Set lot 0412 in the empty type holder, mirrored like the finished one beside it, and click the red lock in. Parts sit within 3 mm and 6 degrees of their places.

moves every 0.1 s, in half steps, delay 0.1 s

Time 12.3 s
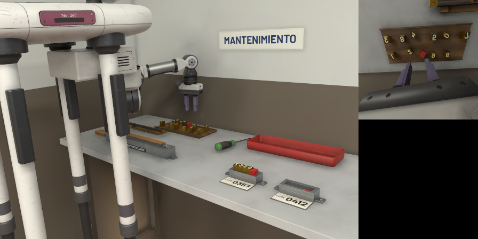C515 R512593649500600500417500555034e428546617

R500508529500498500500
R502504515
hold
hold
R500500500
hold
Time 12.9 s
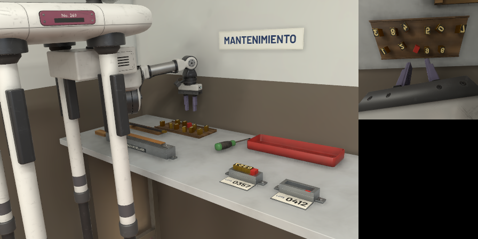C515 R512594655500600500416500555034e430547618

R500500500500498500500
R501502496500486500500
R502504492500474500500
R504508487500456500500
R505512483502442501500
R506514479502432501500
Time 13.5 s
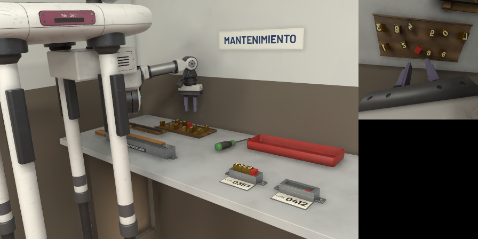C515 R512595654500600499408500538034e430547618

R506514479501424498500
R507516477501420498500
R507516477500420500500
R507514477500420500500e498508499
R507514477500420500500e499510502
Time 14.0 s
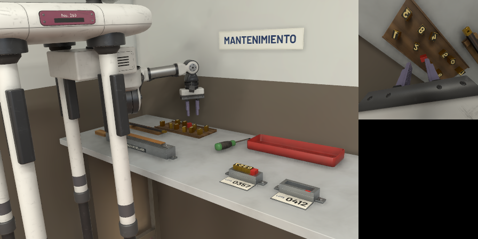C515 R514599648500600500404500472034e429548617

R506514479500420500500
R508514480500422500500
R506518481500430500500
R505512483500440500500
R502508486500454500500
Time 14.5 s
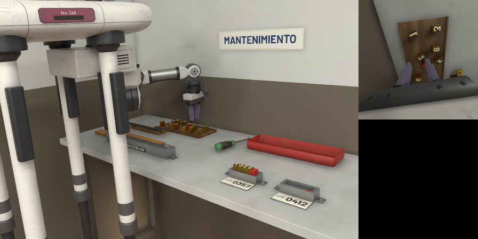C515 R516603642500600500444500417034e429549617

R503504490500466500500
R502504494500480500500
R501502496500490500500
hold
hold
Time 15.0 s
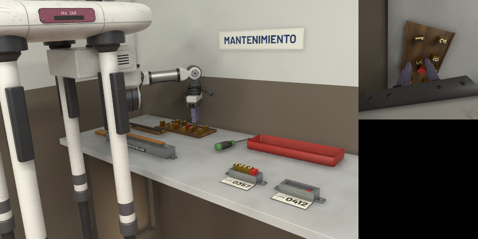C515 R516605640500600500469500405034e428550617

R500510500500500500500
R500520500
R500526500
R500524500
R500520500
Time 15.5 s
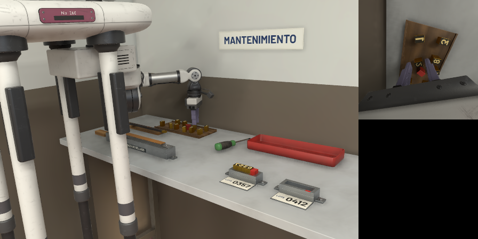C515 R516608640500600500470500405034e428551617

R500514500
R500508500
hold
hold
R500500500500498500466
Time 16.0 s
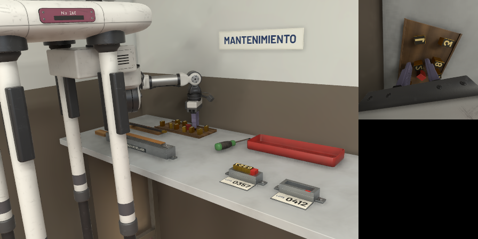C515 R516611640500600500470500405034e428553617

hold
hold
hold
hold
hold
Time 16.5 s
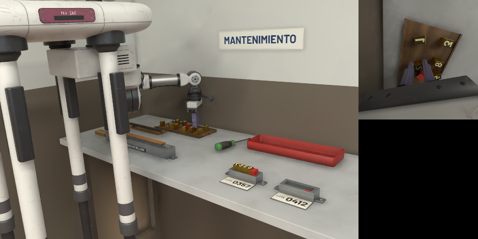C515 R516611640500600500470500404021e428553617

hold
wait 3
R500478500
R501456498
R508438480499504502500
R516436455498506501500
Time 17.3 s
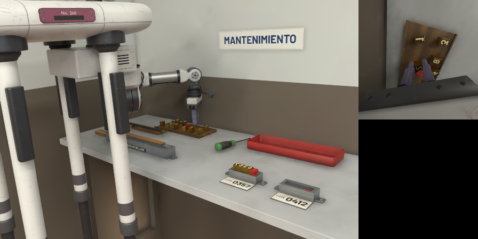C515 R516605640500600500470500405021e428551617

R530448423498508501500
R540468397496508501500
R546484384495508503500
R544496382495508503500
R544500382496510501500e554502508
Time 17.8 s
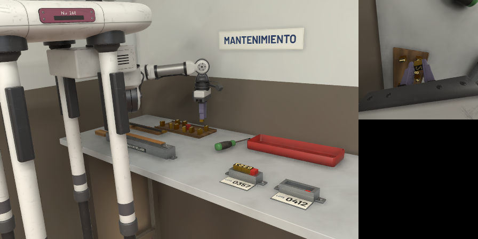C515 R525596616498600497464497407021e435544619

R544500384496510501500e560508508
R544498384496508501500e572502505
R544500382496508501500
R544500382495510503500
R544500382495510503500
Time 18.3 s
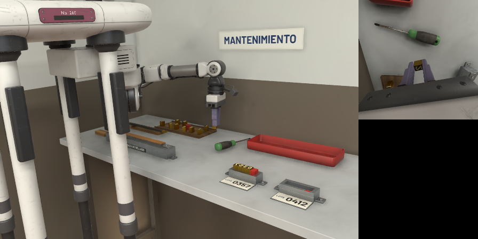C515 R537596585497600494456493410021e452544620

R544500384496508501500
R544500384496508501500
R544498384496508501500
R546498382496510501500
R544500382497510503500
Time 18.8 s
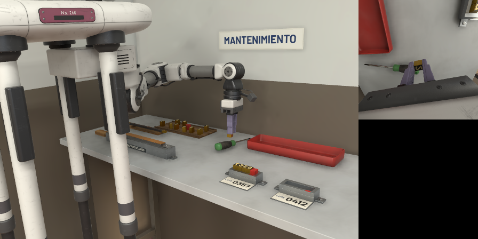C515 R548596554494599491449489414021e478543616

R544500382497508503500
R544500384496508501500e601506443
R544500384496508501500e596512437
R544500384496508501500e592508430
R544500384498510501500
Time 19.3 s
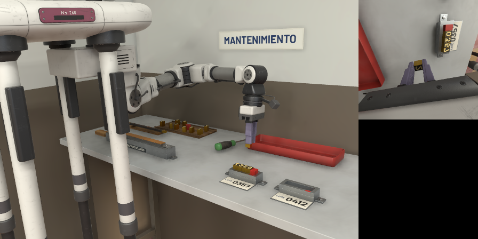C515 R560596523491599488443485419021e506543602

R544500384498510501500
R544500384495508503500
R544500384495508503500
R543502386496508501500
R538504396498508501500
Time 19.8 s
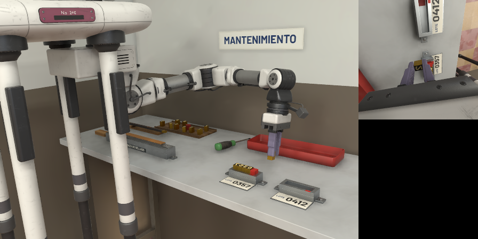C515 R571596492487598486437481425021e527543578

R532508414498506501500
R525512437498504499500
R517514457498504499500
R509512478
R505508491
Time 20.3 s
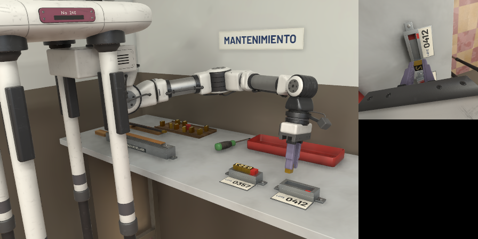C515 R578599474486598485433480428021e537545559

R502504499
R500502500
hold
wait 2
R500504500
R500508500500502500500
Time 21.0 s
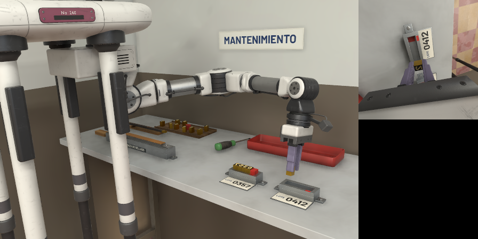C515 R578600473486598485433480428021e537546558

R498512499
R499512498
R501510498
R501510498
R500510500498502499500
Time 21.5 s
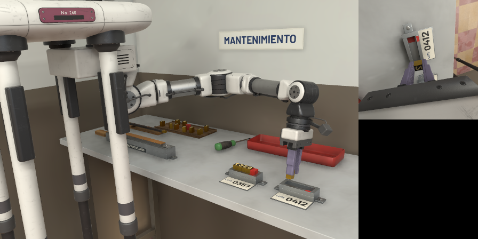C515 R578603473486598485433480429021e538547557

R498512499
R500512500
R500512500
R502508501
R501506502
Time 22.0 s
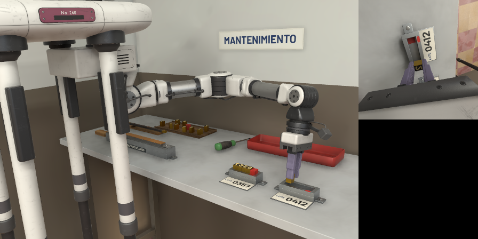C515 R578606473486598485432479430021e537549558

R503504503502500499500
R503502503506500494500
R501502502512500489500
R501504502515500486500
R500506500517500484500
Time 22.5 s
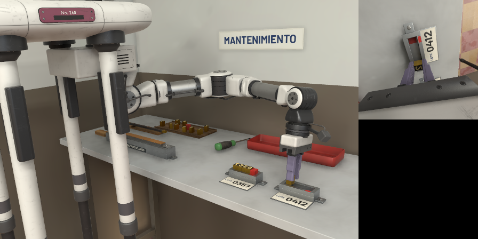C515 R578607473490599489431484429021e538548557

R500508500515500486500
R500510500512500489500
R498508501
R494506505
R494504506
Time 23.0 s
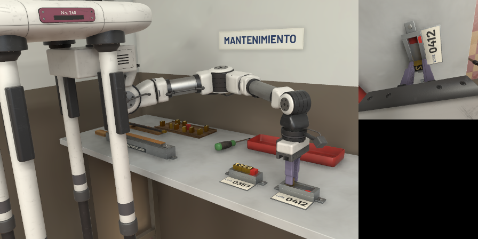C515 R578609473500600500431500428021e538544554

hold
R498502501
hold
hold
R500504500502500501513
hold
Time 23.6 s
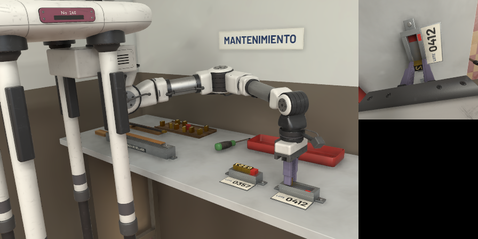C515 R577609473500600499431500428021e538544555

hold
hold
hold
hold
R500492500
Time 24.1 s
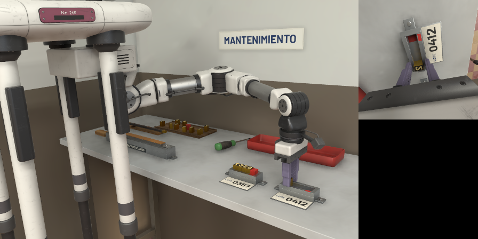C515 R577610474500600500431500428034e538544555

R500472500
R497452510500492500500
R490442534500472500500
R480446565500450500500
R471462596500434500500
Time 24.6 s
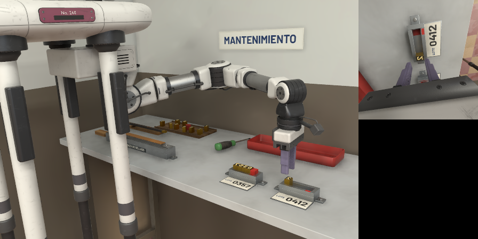C515 R576600478500600500441500419034e537539558

R463480614500428500500e448482603
R462492620500426500500e435488610
R461498622500426500500e429488602
R463500622500426500500
R463500622502426501500
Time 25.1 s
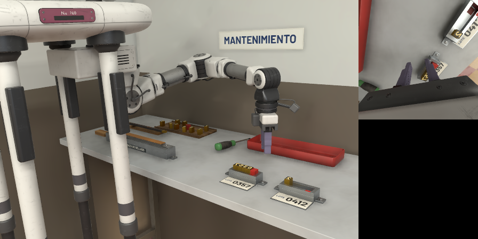C515 R566596508501600499502499400034e522534584

R461500622501426502500
R461500622499426502500
R461500622500426500500
R461500622502426501500
R463500621502428501500
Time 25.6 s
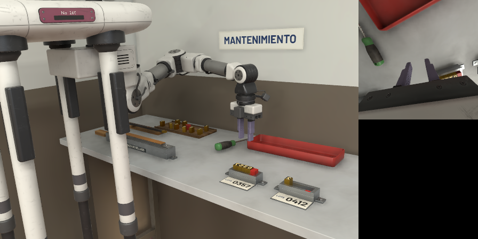C515 R556596540500600499564499424034e497530605

R463500621500428500500e395494541
R461500622500426500500e398498534
R461500622501426502500
R462500620501426502500
R461500620502428501500
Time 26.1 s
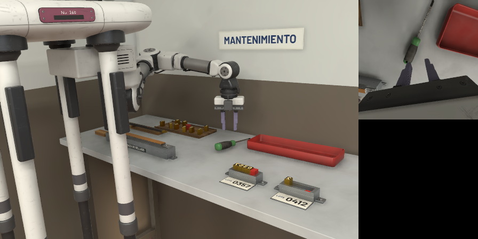C515 R546596572500600500598500480034e470528615

R463500622502428501500
R463500622500426500500
R463502621500426500500
R461502622502428501500e440502498
R461504622502428501500
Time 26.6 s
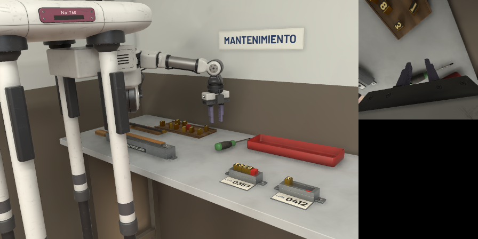C515 R536596604500600499589500546034e449526617

R463510614502430501500
R470520600502438501500
R477528577500450500500
R485532550500462500500
R491530529502474501500
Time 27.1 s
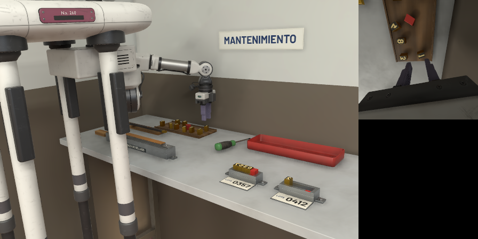C515 R528601630500600499551501586034e440528617

R496522513502484501500
R499512504
R500504500500498500500
R501500498
hold
hold
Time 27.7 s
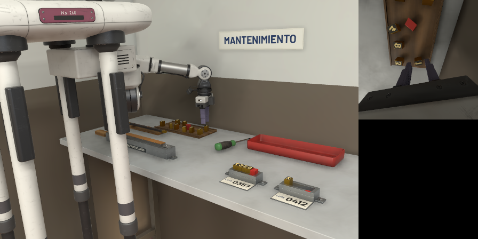C515 R527605632500600500542500591034e440530617

R501510498
R501520498
R502526499
R502526501
R500522500
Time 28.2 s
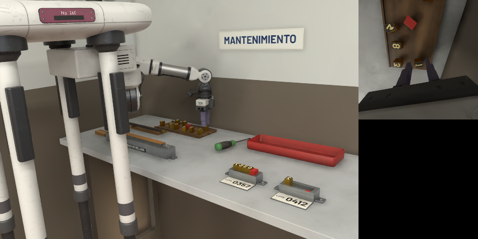C515 R528609632500600500542500591034e440531617

R498514499
R500506500
hold
hold
R500500500500500500466
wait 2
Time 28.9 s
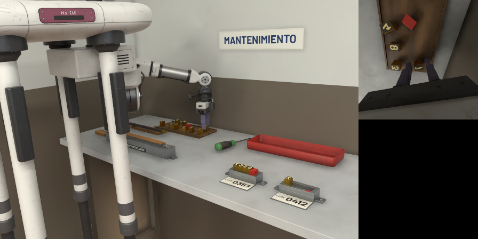C515 R528611632500600500542500591034e441533618

hold
hold
hold
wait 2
R500480500
R501456496500504500500
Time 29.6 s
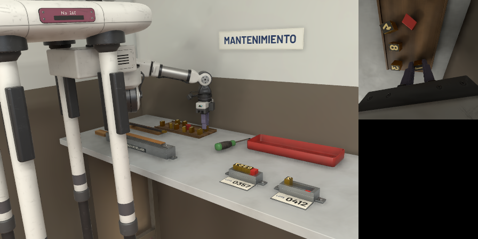C515 R528611632500600500542500591021e441533618

R509436478502522499500
R517434451502542499500
R529448419502560499500
R537470392502570499500
R542486381501574496500e532502504
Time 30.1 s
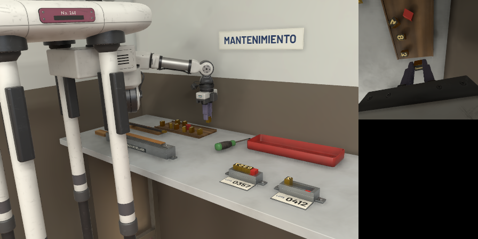C515 R531598623501600501565498576021e441525616

R543494377501574496500e542510506
R543500377501574496500
R543500377499574496500
R544500375499574496500
R542500375499574496500
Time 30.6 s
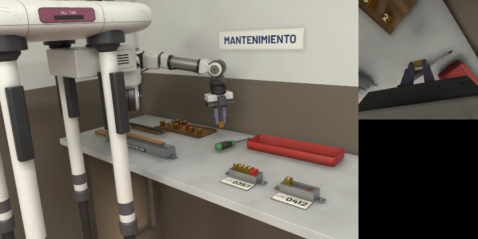C515 R542596591505600502598495518021e454526617

R542500375497572495500
R542500377497572495500
R542500377497574495500
R542500375497574497500
R542498375495574496500e605526465
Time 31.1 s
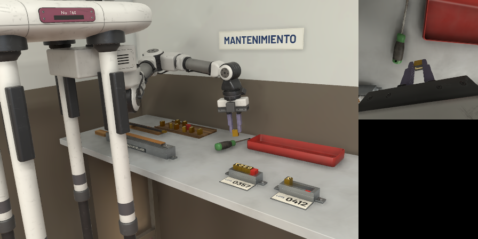C515 R553596558508600496588491453021e476529614

R542498375495574496500e602528460
R540500376495574496500
R540500376497572497500
R538500376494572498500
R538500376494574498500
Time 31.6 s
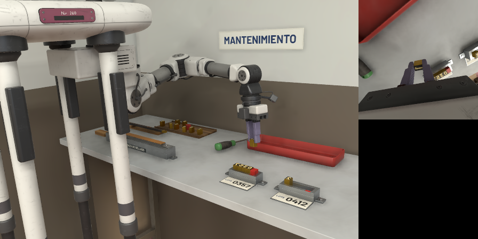C515 R564596525505599488539487409021e504535602

R540500376494574498500
R538500376496574501500
R538502376496574501500
R537504379494572500500
R532508395494564500500
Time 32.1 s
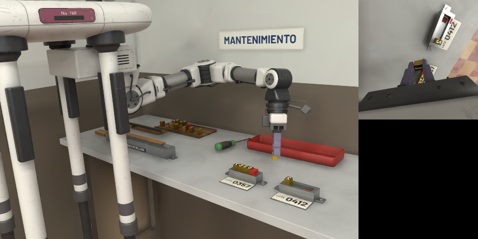C515 R574596492495598483474483405021e528540577

R527510412496554501500
R520516435498542501500
R513518456498530501500
R508516480498518499500
R504512493500510500500
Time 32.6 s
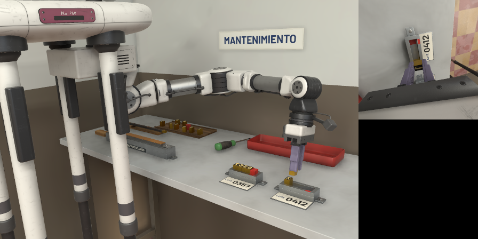C515 R580599471486598484435479427021e538545555

hold
hold
hold
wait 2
R500502500
R499506502
